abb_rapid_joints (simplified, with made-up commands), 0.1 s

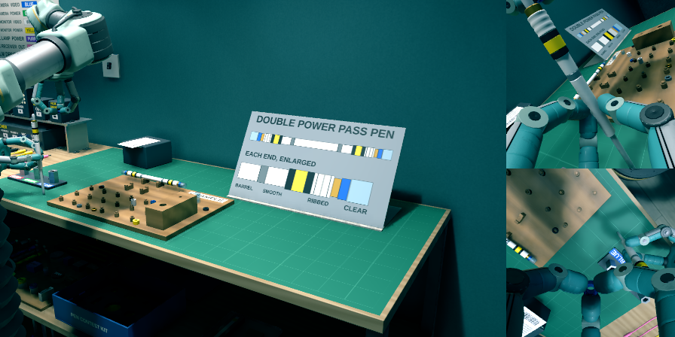R joints 106 -2 -88 70 -116 119 109, 501 86 220, 1 0 -100, -24 97 0, 8, tips 0 -12 131, 11 6 131, -11 7 131. L joints 54 69 -87 120 -116 -22 -81, 466 149 110, 54 -84 -1, -84 -54 1, 5, tips 0 16 147, 6 -5 144, -5 -6 143. Torso joints 289. Base. Camera -281 -974 446, 82 50 -29, 52 -85 0
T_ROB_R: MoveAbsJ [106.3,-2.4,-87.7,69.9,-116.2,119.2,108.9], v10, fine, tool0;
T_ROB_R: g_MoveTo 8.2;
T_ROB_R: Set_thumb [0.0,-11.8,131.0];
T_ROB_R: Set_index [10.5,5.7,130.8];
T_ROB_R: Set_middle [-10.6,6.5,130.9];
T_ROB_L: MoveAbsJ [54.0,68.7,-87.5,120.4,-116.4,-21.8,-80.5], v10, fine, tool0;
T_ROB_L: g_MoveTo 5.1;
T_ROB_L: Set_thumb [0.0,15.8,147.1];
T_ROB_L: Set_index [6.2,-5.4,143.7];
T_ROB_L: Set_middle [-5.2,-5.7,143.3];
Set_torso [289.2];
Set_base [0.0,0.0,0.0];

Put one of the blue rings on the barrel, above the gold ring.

T_ROB_R: MoveAbsJ [108.4,-7.7,-85.9,67.9,-115.7,121.1,115.2], v300, fine, tool0;
T_ROB_R: g_MoveTo 0.0;
T_ROB_R: Set_thumb [0.0,-5.0,126.1];
T_ROB_R: Set_index [1.8,0.3,124.3];
T_ROB_R: Set_middle [-3.0,0.3,124.8];
T_ROB_L: MoveAbsJ [54.0,68.6,-87.7,120.1,-116.5,-21.6,-80.5], v30, fine, tool0;
T_ROB_L: g_MoveTo 0.0;
T_ROB_L: Set_thumb [2.0,-6.2,135.0];
T_ROB_L: Set_index [-6.8,7.6,133.7];
T_ROB_L: Set_middle [2.9,6.4,135.3];
